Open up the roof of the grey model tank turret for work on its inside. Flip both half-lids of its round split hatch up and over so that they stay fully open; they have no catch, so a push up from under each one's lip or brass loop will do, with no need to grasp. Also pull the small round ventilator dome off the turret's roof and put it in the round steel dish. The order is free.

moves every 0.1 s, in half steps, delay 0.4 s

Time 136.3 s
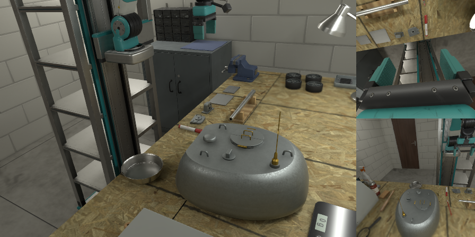C528 R523561529500600500448500414094e464468558

hold
R502504494500500498500
R503508482502500496491
R506520464502500492500
R511530443503500486491
R514540427505502482500
R517544413505502480491
R519548407505502478500
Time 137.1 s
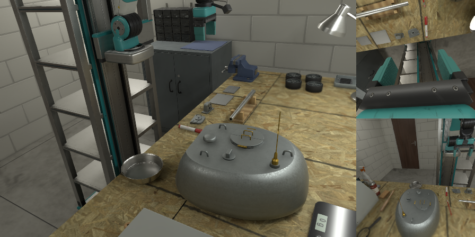C528 R523562527502600501448502414085e465469557

R519548407505502478491
R517548405505502476500
R519548405505500476492
R519548405505500476500
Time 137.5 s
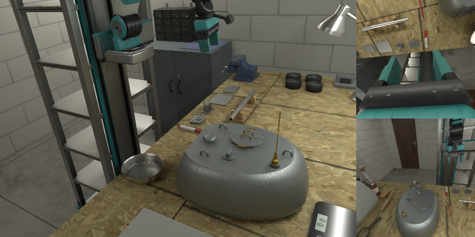C528 R526571511515599504449511415067e469472547

R519548407505502478491
R517548405505502476500
R519548407505502476491
R519548405505502476500
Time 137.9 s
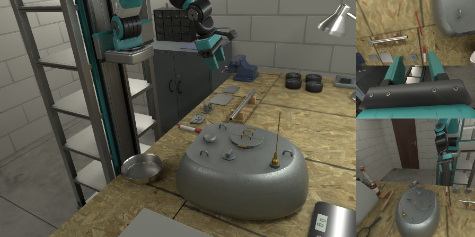C528 R530581491531595508451523416050e473481530

R519548407505502478491
R517548405505502478500
R519548405505502476493
R519544411505502478500
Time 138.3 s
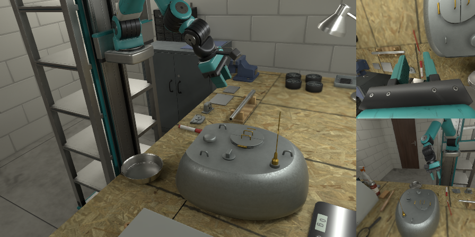C528 R534591472546588511455534418032e474495513

R518540419505500480500
R513530439503500484500
R508522460503502490500
R507510480502502494500
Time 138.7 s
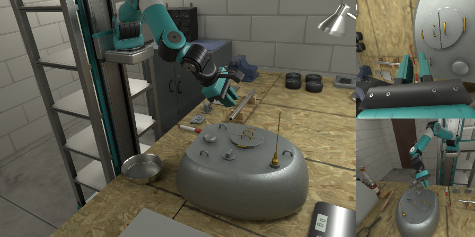C528 R537601452560579513460544420016e472516497

R503504490500500496497
hold
R500500500
hold
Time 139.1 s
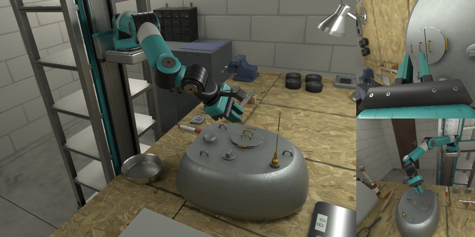C528 R540607441567572515464550421016e469542488

hold
R502502502
R506506502500502500500
R514514503500504500500
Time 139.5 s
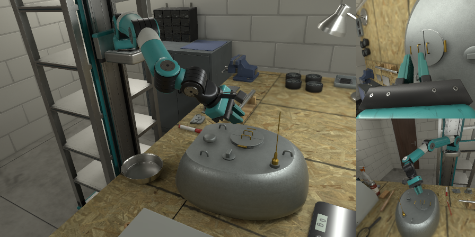C528 R540607440568572515465550421013e469546488

R524528505498506498500
R534542506498508496500
R538544506498506496500
R536536506498504498500
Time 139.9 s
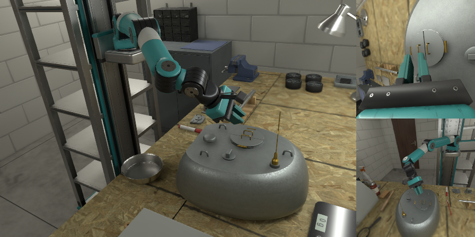C528 R540608440568571514464550421013e469546488

R528528504
R520518505
R512502505492502504500
R509488510482500507500
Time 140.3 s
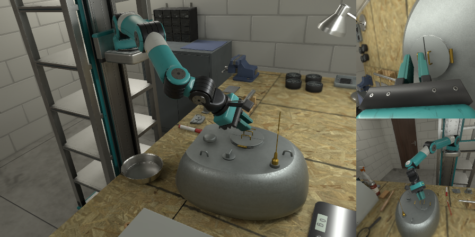C528 R547616441570570511462550422013e473550489

R507482514477500511500
R507486514475500513500
R507484516471500516500
R509484516469500516500
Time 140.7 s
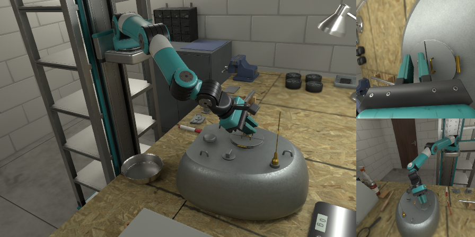C528 R551618442569572507460546421014e476552490

R509486520467500518500
R511488521467500518500
R511490523467500518500
R511492525465500518500
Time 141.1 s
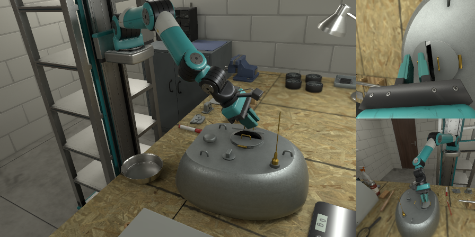C528 R552615445562578493457526414013e482534495

R514496527463500518500
R513500525465500518500
R513504525465500518500
R513506523465500518500
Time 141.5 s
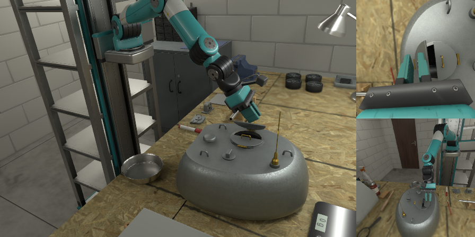C528 R555613449552581474455500410013e489521504

R511510521467502516500
R511512521469502516500
R509512520471500514500
R509514518473500514500
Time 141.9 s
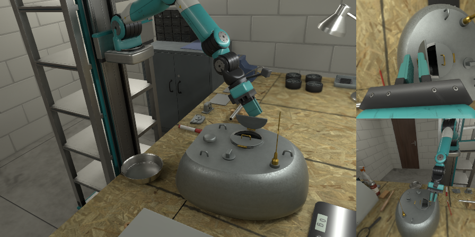C528 R557613455542577453458471414013e497517514

R507512514475500511500
R509512512479500511500
R504506506488500507500
hold
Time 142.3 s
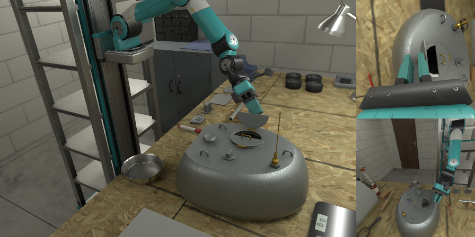C528 R559615459535569437462449423013e506519522

hold
R500502500
hold
hold
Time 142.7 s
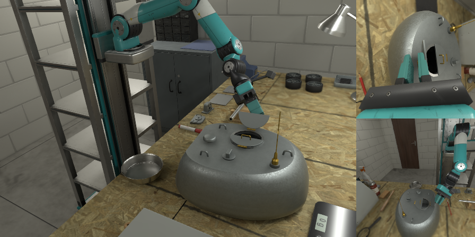C528 R560617461530563429466437430013e511524527

hold
R500502500
hold
hold
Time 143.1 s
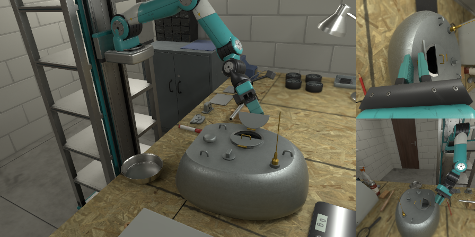C528 R560617461530563429466437430013e511524527

hold
R496492508
R493480516
R487464525504502500500
R479456523510504499500
R468456508522506499500
